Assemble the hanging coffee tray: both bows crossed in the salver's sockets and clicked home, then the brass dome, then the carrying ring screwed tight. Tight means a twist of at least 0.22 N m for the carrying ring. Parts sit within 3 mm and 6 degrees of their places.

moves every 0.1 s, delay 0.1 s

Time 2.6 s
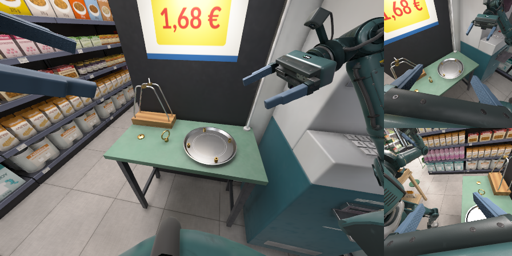C538 R537533329412547496493494600110e615564290 L459515307561545566556534425110e376547273

hold
B500501499
B501503498
B503507496
B505510493
B506514491
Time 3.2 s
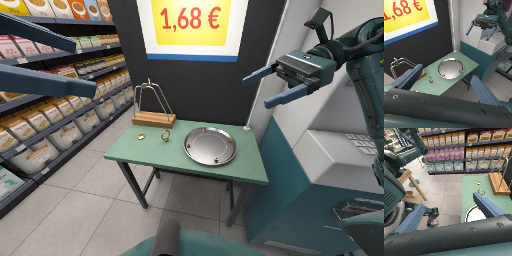C538 R537533329412547496493494600110e614564290 L459515307561545566556535425110e376547273

B508517489
B509520487
B510523484
B511525483
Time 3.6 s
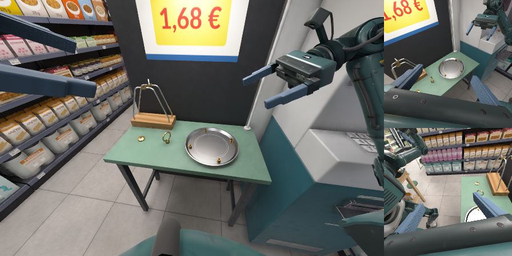C538 R537533329412547496493494600110e614564289 L459515307561545566556534425110e375547274

B513528481
B514530480
B515532478
B516534477
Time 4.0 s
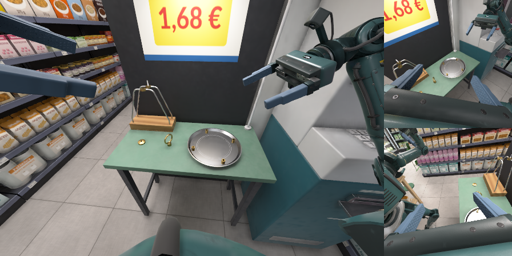C538 R537533329412547497493494600110e613564289 L459515307561545566556534425110e375547274

B517536475
B517537475
B518538474
B518539474
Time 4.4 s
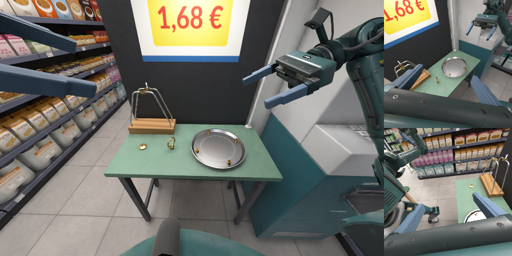C538 R537533329412547497493494600110e615564290 L459515307561545566556534425110e377547273

B519540473
B518540473
B518539473
B518539474
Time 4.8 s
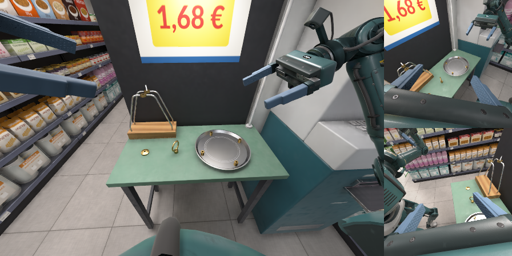C538 R537533329412547497493494600110e613564289 L459515307561545566556534425110e375547274

B518538474
B518537475
B517536476
B516535477
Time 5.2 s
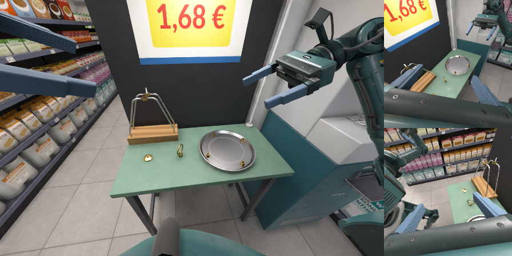C538 R537533329412547497493494600110e615564290 L459515307561545566556534425110e377547273

B515533478
B514530479
B513528481
B511526482
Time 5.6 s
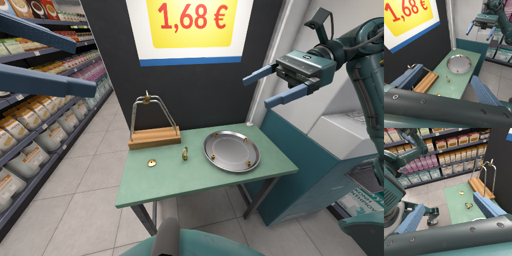C538 R537533329412547497493494600110e615564290 L459515307561545566556534425110e377547273

B510523484
B509520486
B508517489
B506514491
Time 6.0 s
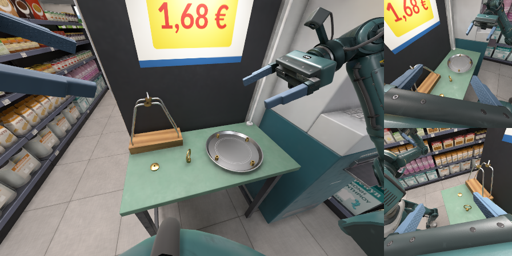C538 R537533329412547497493494600110e615564290 L459515307561545566556534425110e377547273

B505511493
B503507495
hold
hold
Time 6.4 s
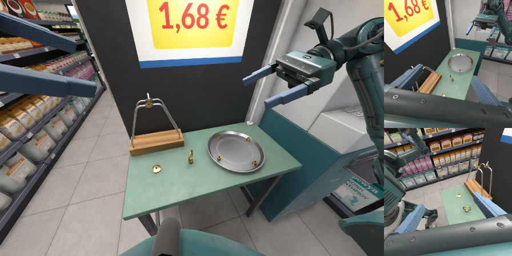C538 R537533329412547496493494600110e615564290 L459515307561545566556534425110e377547272

hold
R493502505500503500500
R483504510499506499460
R471506517499510499460
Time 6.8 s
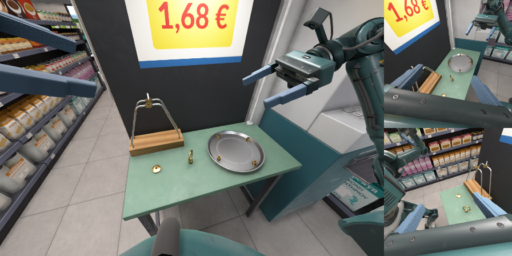C538 R536533330412547498494494600110e614564290 L459515307561545566556534425110e376547273

R461507524499514499460
R454509528498516499460
R452509529498517499460
R452509529498518499460
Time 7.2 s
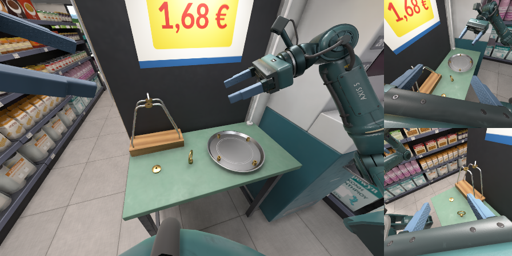C538 R518537340414549515515497599075e606564300 L459515307561545566556534425110e376547273

R452509529499518498465
R452510528499518498500
R452510528498518499500
R453511529498518499500
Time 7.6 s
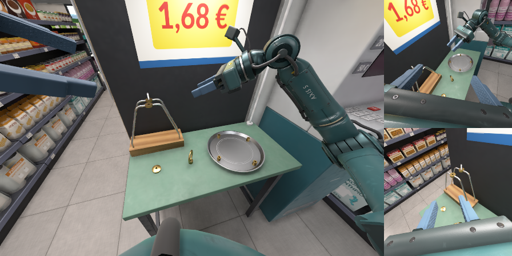C538 R500540351421551533537498593044e596562308 L459515307561545566556534425110e377547273

R454511529499518499500
R454512530499519499500
R455512530498519499500
R455514530498518498500
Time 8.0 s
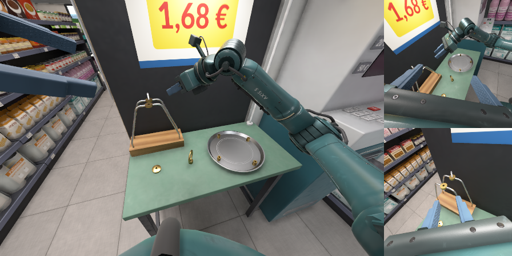C538 R481545364432553550560500580036e577559317 L459515307561545566556534425110e376547273

R457515530499517498500
R460517530499517498500
R464517530499517499500
R474515523499513499500
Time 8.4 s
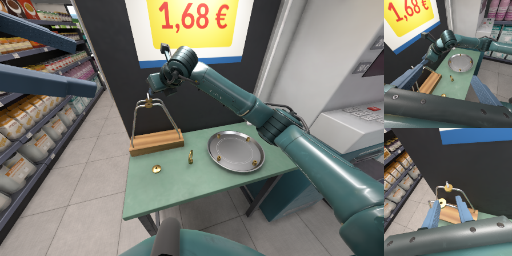C538 R460552378450557565580500560036e550554321 L459515307561545566556534425110e377547273

R484511516499508499500
R494506508500504500500
hold
R500500500
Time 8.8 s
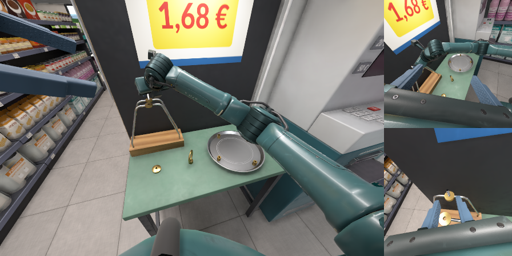C538 R454556384458558570585500552036e543553321 L459515307561545566556534425110e377547273

hold
R499501501
R497503505
R495506510
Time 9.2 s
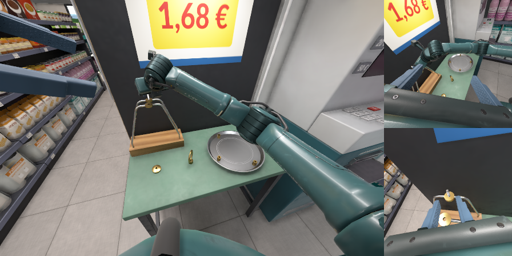C538 R454556385458558570586500552036e543553321 L459515307561545566556534425110e376547273

R492510514
R490512517
R490513517
R491513516
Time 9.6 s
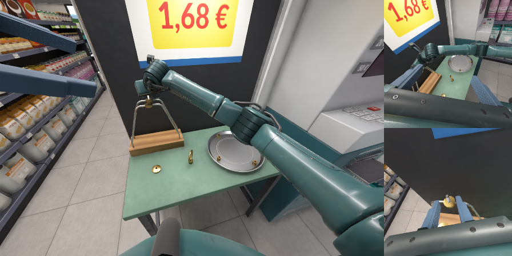C538 R450561392458558570585500552036e537553320 L459515307561545566556534425110e377547273

R493509511
R496505506
R499502503
hold
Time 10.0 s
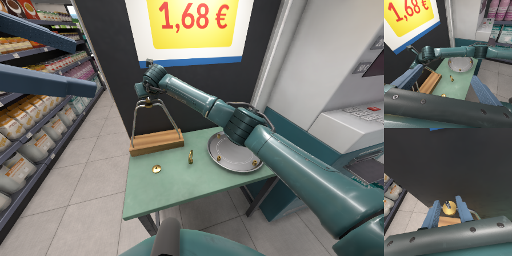C538 R448564395458558570586500552036e533553319 L459515307561545566556534425110e377547273

hold
R500500499500500501464
hold
R500500500500500500500
hold
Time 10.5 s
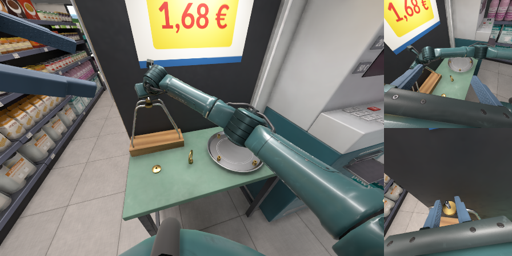C538 R448564395457557570585501552026e534553319 L459515307561545566556534425110e376547273

hold
hold
hold
hold
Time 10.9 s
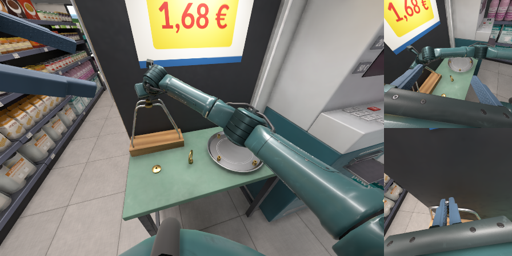C538 R448564395457558570585501552007e533553319 L459515307561545566556534425110e377547273

R500495500
R500490500
R500479500
R501468499
R505460498
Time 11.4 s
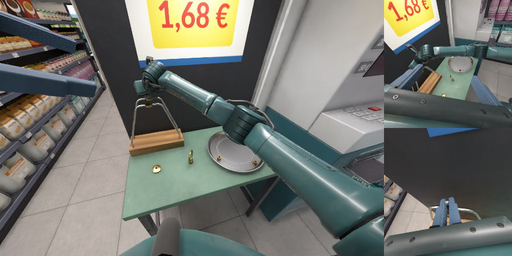C538 R448556395457558569585501552007e532549319 L459515307561545566556534425110e377547273

R511472501
R524473504
R536474504
R546477507500499500500
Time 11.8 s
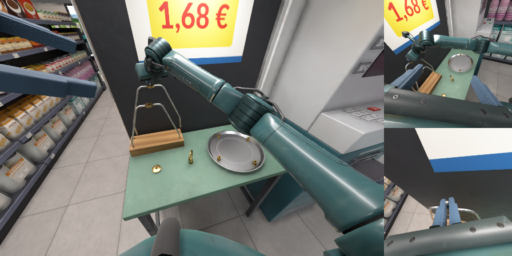C538 R458544396457557570585500552006e539544321 L459515307561545566556534425110e377547273

R550482510500498500500
R552486513500498500500e537504504
R553489513500498500500
R552493513500497500500
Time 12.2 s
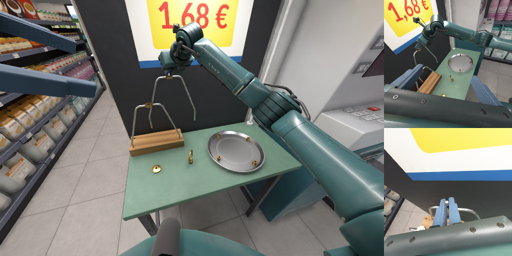C538 R477538400455557569584500554006e551544322 L459515307561545566556534425110e376547273

R553495512500496500500
R553499509500496500500
R554502505500495500500
R553504499499494500500
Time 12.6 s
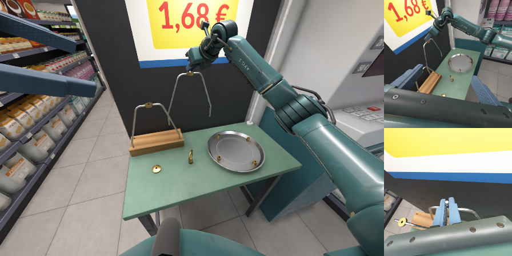C538 R499537404452557566581500559006e567546321 L459515307561545566556534425110e377547273

R553505493500494500500
R551506486500493500500
R550507481500493500500
R548508476500493500500
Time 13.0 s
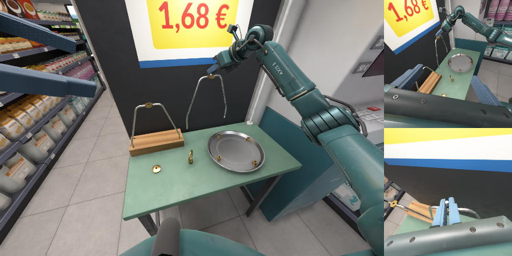C538 R525539399445557560574500567006e588552314 L459515307561545566556534425110e376547273

R546509473500494500500
R544510469499494500500e536515474
R542512467499494500500
R539516468500494500500
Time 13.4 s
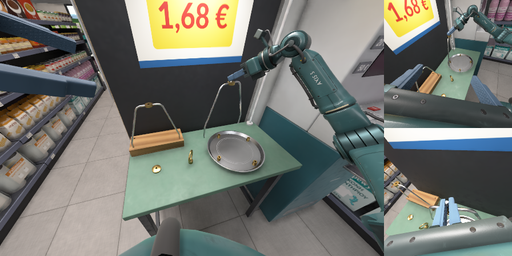C538 R541543388440557556568500573006e601557306 L459515307561545566556534425110e376547273

R534520470500495500500
R524522477499496500500
R516521484499497500500
R508516491
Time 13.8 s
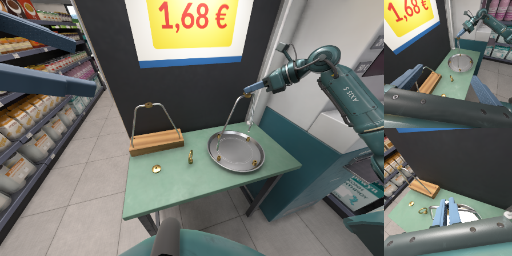C538 R554552376437557552563500577006e614562292 L459515307561545566556534425110e376547273

R504510496
hold
hold
hold
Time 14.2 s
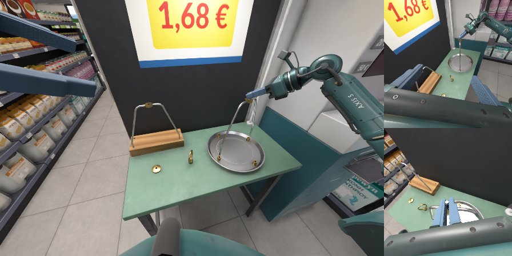C538 R556555375436558551563501578006e617563287 L459515307561545566556534425110e377547273

R500505501
R500510501
R501510501
R501508500
R500509500
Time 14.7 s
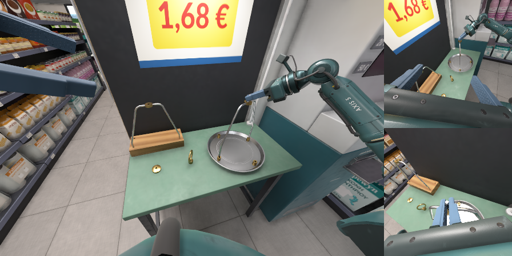C538 R556558375436558551563501578006e617564286 L459515307561545566556534425110e377547273

R500511500
R500513500
R500513500
R500513499
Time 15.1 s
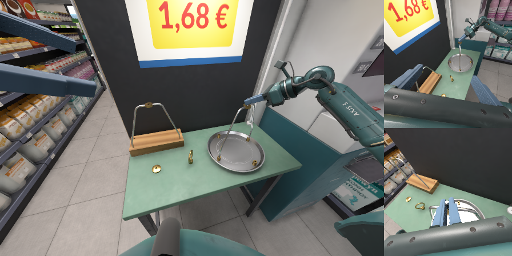C538 R556564375436558551563501578006e618565284 L459515307561545566556534425110e377547273

R500512499
R500515500
R500517501499499499500
R500517501
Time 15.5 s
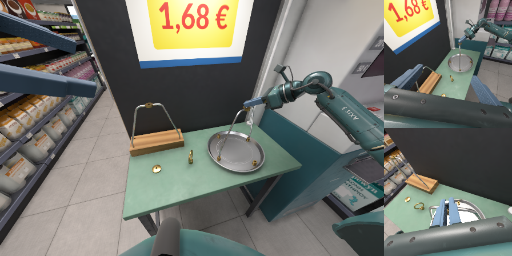C538 R556565375436556552563500578007e619566284 L459515307561545566556535425110e377547273

hold
R500512501
R500507501
R500502500
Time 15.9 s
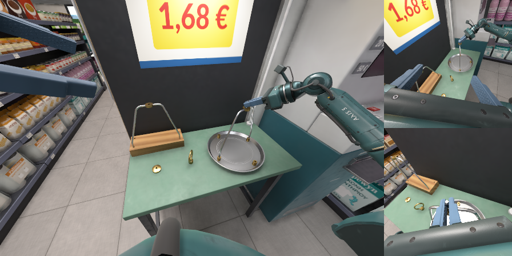C538 R556565375435555552563500578007e619566284 L459515307561545566556535425110e377547273

R500497500
R500496500
hold
hold
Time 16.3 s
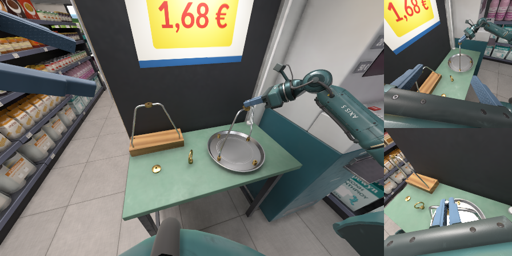C538 R556564375436557551562500578007e618565284 L459515307561545566556534425110e377547273

hold
hold
R500497499500500500500
R500498499
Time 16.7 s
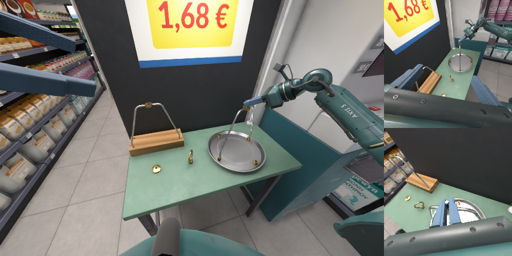C538 R556564375436558551562500578006e618565284 L459515307561545566556534425110e376547273

R500501499
R500502500501500500518
hold
hold
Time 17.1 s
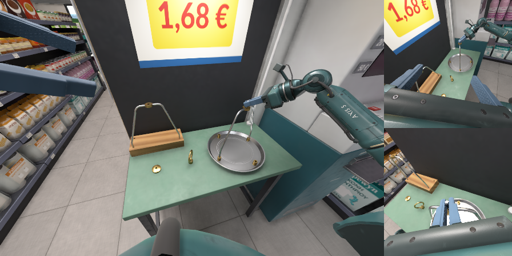C538 R556565375436557551562500578006e618565284 L459515307561545566556534425110e376547273

hold
hold
hold
R502499498500500500506
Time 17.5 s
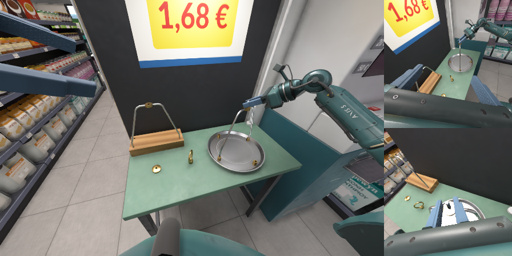C538 R556565375436558551562500578024e618565284 L459515307561545566556534425110e377547273

R505496496
R508491493500499500500
R511485490500497500500
R505481492501493499505
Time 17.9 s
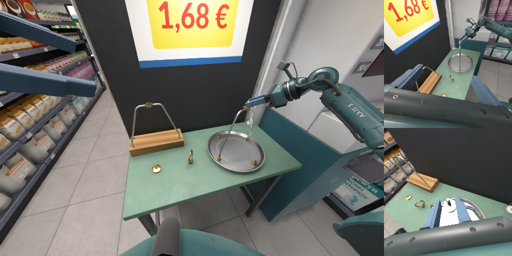C538 R559561372435557550561500579030e620563282 L459515307561545566556534425110e377547273

R493479497502488499500
R477482502503485498500
R463487506503484498500
R454495507503485498500
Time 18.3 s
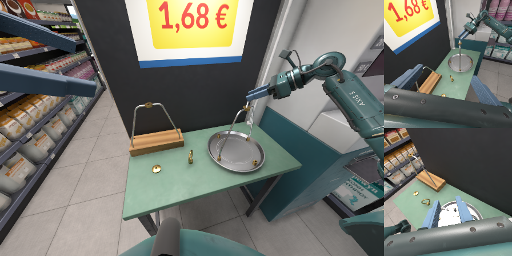C538 R551553372428558538544495590035e613563292 L459515307561545566556534425110e376547273

R449502506503487499500
R449508504503489499500
R449512503502490499500
R449514502502492499500
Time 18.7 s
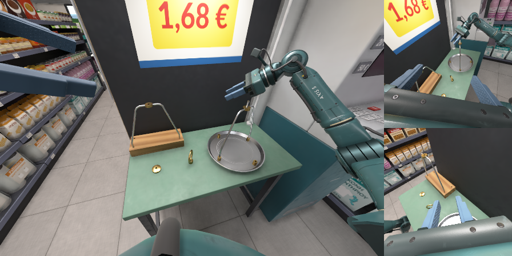C538 R529556375423558527527491596035e601565303 L459515307561545566556534425110e377547273

R449515501502493499500
R450515502502494500500
R450514503501495500500
R450515504501496500500
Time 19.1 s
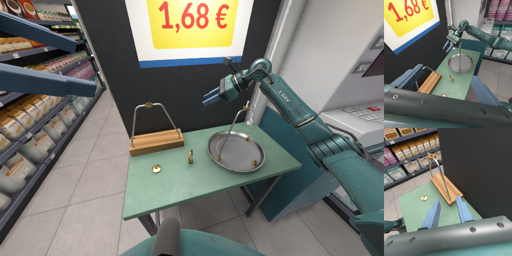C538 R507562376421558521517488598035e588568311 L459515307561545566556534425110e376547273

R450516505501497500500
R452518506501497500500
R456520506
R465519505501498499500
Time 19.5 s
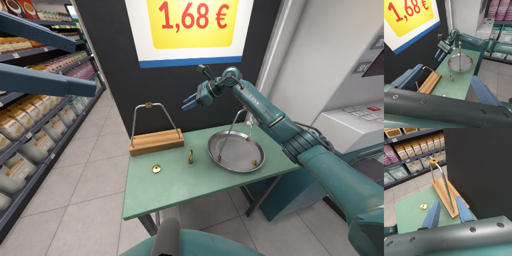C538 R489569378421558518513487598035e578569315 L459515307561545566556534425110e377547273

R476514504
R487508503500499500500
hold
hold
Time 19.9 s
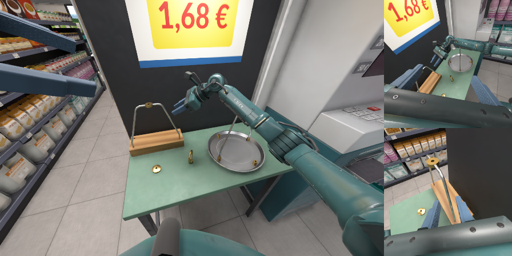C538 R480574380421559517511487599035e569570317 L459515307561545566556534425110e377547273

hold
R495504500
R489508501
R483512502
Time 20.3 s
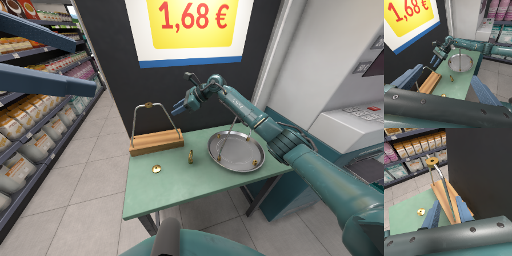C538 R478575380421559517511487599035e568570317 L459515307561545566556534425110e376547273

R480514503
R480515503
R482513504
R487510503
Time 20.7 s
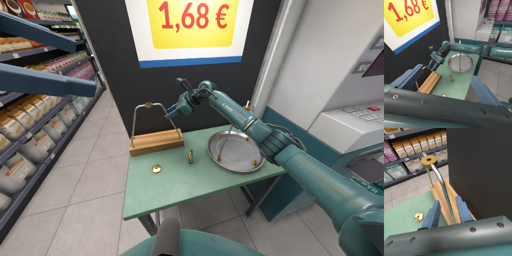C538 R469581381421559516511487599035e560571317 L459515307561545566556534425110e377547273

R492506501
hold
hold
hold
R500500501500500499464
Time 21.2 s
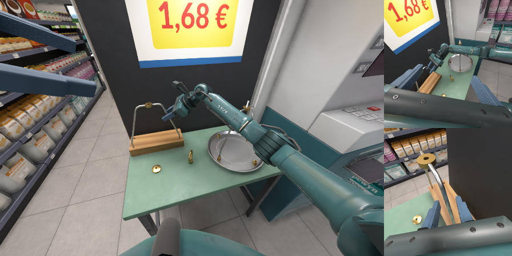C538 R467583382421559517511487599035e558571317 L459515307561545566556534425110e377547273

hold
hold
hold
hold
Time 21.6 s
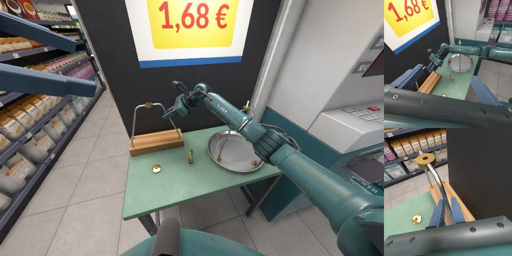C538 R467583382421559517511487599011e558571318 L459515307561545566556534425110e377547273

hold
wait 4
R500495500
R500489500
R500479500
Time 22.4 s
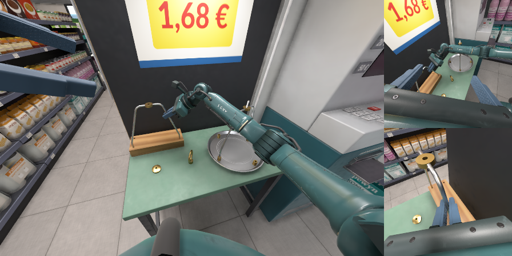C539 R467583382422560516511488599007e558570317 L459515307561545566556534425110e377547272

R500467499
R506458498501503502500
R511464494500506501500
R520477489499511500500e525502497
